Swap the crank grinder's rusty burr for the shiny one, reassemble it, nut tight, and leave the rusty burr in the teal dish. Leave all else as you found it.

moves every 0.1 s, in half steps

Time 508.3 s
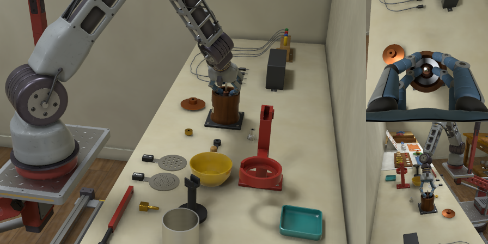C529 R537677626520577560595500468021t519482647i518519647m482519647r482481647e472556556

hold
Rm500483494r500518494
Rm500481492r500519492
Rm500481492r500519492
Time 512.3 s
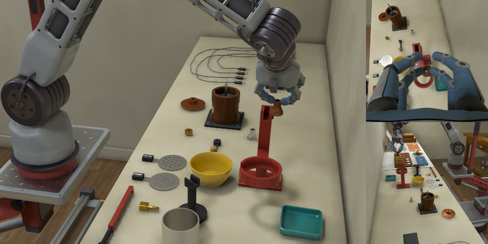C529 R558630506521577560594500467022t519481647i518519647m482513645r482485646e462543500

R519502384
R521506386
R521518386500502500500
R520534392
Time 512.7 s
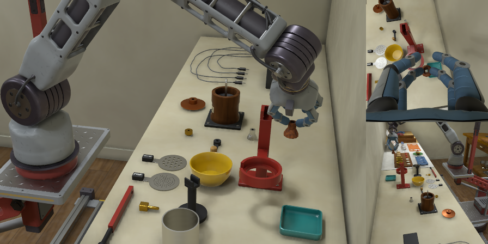C529 R562632482522577560594500465022t519481647i518519647m482513645r482485646e469551488

R516558403
R514578419
R512596442
R509608462
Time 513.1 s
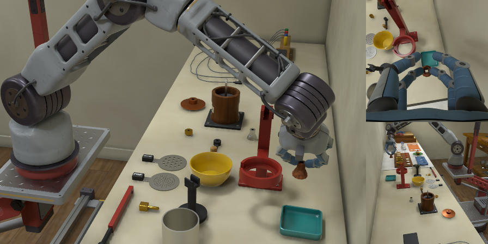C529 R565650467522577560594500465022t519481647i518519647m482513645r482485646e476562477

R503612481
R501610492
R500594498
R500576500
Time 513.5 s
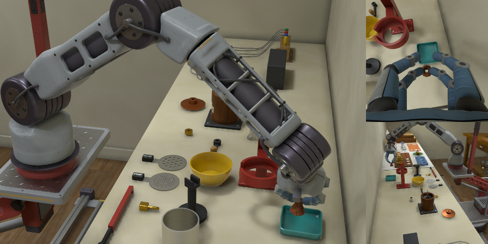C529 R565671465522577560594500466022t519481647i518519647m482513645r482485646e483572471

R500552500
R500536500
hold
R498504500
